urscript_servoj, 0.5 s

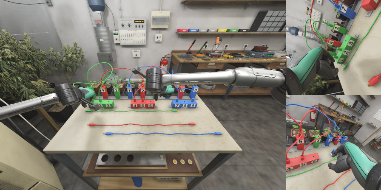R joints 113 29 -105 107 -125 94 -54, 559 -86 147, 28 5 -96, 70 -70 17, 11, tips 15 28 125, 15 66 125, 6 43 73, -10 41 66, -22 39 60. L joints 89 69 -88 116 34 -66 39, 566 315 96, 23 44 -87, -96 23 -14, 12, tips 15 -27 124, 15 -66 125, 7 -44 74, -10 -40 66, -22 -39 60. Torso joints 242. Base. Head 0 28. Camera 148 0 451, 81 0 -58, 0 -100 0
servoj([1.9689, 0.5104, -1.8242, 1.8598, -2.1823, 1.6442, -0.9491]) # right
rq_move(225) # right
set_thumb([0.015, 0.028, 0.125]) # right
set_index([0.015, 0.066, 0.125]) # right
set_middle([0.006, 0.043, 0.073]) # right
set_ring([-0.010, 0.041, 0.066]) # right
set_little([-0.022, 0.039, 0.060]) # right
servoj([1.5499, 1.2102, -1.5333, 2.0233, 0.5959, -1.1494, 0.6786]) # left
rq_move(223) # left
set_thumb([0.015, -0.027, 0.124]) # left
set_index([0.015, -0.066, 0.125]) # left
set_middle([0.007, -0.044, 0.074]) # left
set_ring([-0.010, -0.040, 0.066]) # left
set_little([-0.022, -0.039, 0.060]) # left
set_torso([0.242])
set_base([0.000, 0.000, 0.0000])
set_head([-0.0015, 0.4917])

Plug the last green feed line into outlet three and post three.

servoj([2.0289, 0.4700, -1.8830, 1.6978, -2.0595, 1.6066, -1.5456]) # right
set_index([0.015, 0.065, 0.125]) # right
set_middle([0.006, 0.044, 0.074]) # right
servoj([1.5442, 1.2324, -1.5639, 2.0005, 0.6091, -1.0254, 0.4248]) # left
rq_move(222) # left
set_thumb([0.014, -0.027, 0.124]) # left
set_little([-0.021, -0.039, 0.060]) # left
set_base([0.000, 0.000, -0.0004])
